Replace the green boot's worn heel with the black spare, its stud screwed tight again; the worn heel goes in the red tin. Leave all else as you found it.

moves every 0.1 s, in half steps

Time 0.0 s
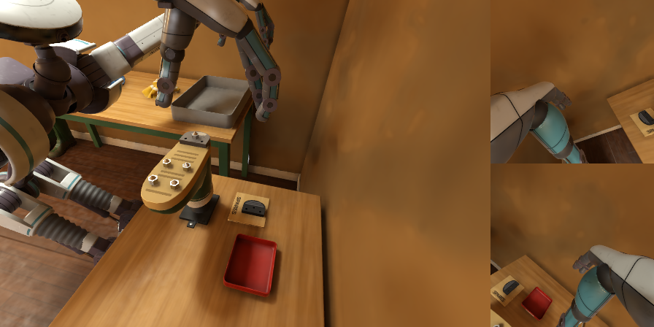C539 R490533328501600500600499493119t521486652i530630654m506630655e372496261 L501539447500600500400500507119t521514652i530370654m506370654e434537544

hold
R500494500 L500494500e512510496
R497480501e491476507 L498480499e528520489
R497464501e487458511 L498466499e537518480
R497450501e486448512 L497452501e540510475
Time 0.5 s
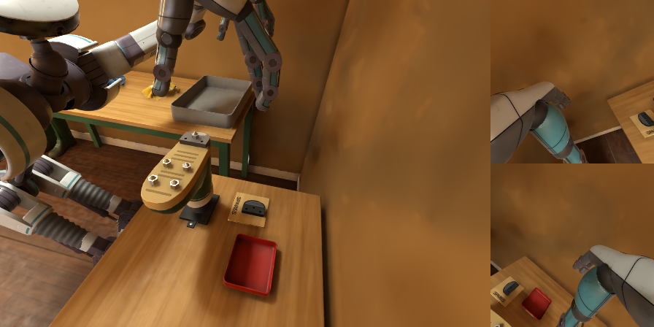C539 R490528328501600501600499493119t521486652i530630654m506630655e370492262 L501533447500600499400500507119t521514652i530370654m506370654e439539542

R498446499e488448512 L497446501501500498500e537500473
R500452500e492452509 L498452499e528492477
R500460500e494456506 L500460500e520488482
R501464498e493458503 L503464499e517484483
R501462498e493456503 L503462499e517484483
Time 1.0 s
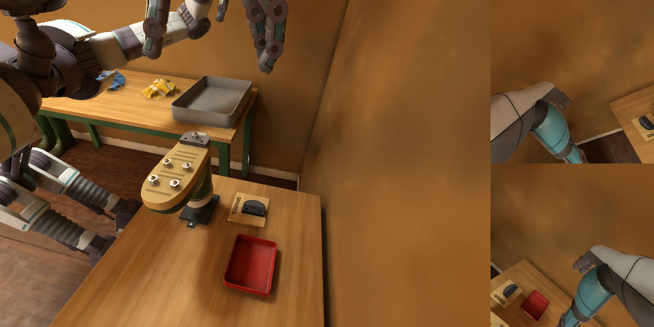C539 R489516328501600501600499493119t521486652i530630654m506630655e368479265 L500521447501600499400501507119t521514652i530370654m506370654e446538537

R502458501e494454506 L500458500e520484479
R502460501e496454507 L500462500e521488477
R502470501e495458504 L502472501e520492479
R503484499e497468501 L504486498501500503500e511494486
R503498499
